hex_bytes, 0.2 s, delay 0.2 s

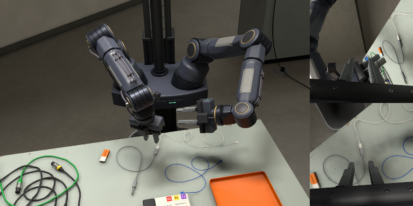R -62 847 884, 9 97 21, 92 0 -40, 30. L 47 769 907, -90 27 35, 8 87 -48, 30. Camera 1749, -4 61 79, 100 6 0

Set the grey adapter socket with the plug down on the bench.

7FD7FC7FD800800800B92800800800800800800B93
